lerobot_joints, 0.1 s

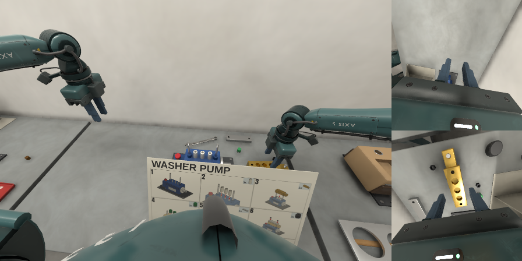R joints 95 43 -123 91 -86 61 -48, 484 -250 90, -1 1 -100, -100 -8 0, 58. L joints 120 62 -122 94 -77 84 -62, 468 372 270, 0 1 -100, 100 0 0, 28. Torso joints 477. Base. Head 6 45. Camera 110 9 587, 70 8 -71, 11 -99 0
{"right_j1.pos": 95.2, "right_j2.pos": 42.9, "right_j3.pos": -122.5, "right_j4.pos": 91.2, "right_j5.pos": -85.9, "right_j6.pos": 61.0, "right_j7.pos": -48.3, "right_grip.pos": 52, "left_j1.pos": 119.9, "left_j2.pos": 61.7, "left_j3.pos": -121.8, "left_j4.pos": 94.2, "left_j5.pos": -76.9, "left_j6.pos": 84.4, "left_j7.pos": -62.0, "left_grip.pos": 25, "t1.pos": 477.0, "forward.pos": 0.0, "left.pos": 0.0, "turn_left.pos": 0.0, "pan.pos": 6.2, "tilt.pos": 44.9}

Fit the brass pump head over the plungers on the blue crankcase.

{"right_j1.pos": 93.1, "right_j2.pos": 42.2, "right_j3.pos": -122.9, "right_j4.pos": 89.7, "right_j5.pos": -87.2, "right_j6.pos": 59.3, "right_j7.pos": -48.3, "right_grip.pos": 52, "left_j1.pos": 119.9, "left_j2.pos": 61.7, "left_j3.pos": -121.9, "left_j4.pos": 94.2, "left_j5.pos": -77.0, "left_j6.pos": 84.4, "left_j7.pos": -62.0, "left_grip.pos": 25, "t1.pos": 477.3, "forward.pos": -0.1, "left.pos": 0.1, "turn_left.pos": 0.0, "pan.pos": 6.2, "tilt.pos": 44.9}
